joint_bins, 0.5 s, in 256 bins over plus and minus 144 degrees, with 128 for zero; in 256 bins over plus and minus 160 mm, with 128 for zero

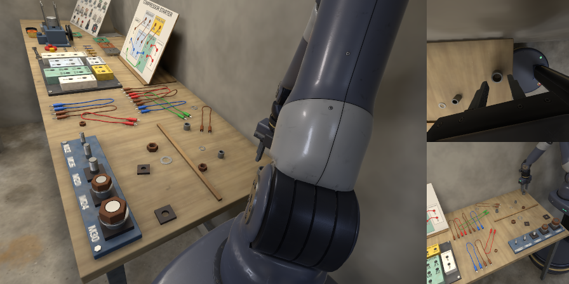R joints 55 34 112 1 33 26, 258 -280 53, 1 0 -100, -99 -14 -1, 43. Torso joints 550. Base. Camera 14 225 483, 55 -59 -59, -65 -75 15

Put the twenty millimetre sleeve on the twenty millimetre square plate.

128 129 128 128 127 128 100 128 128 128 128
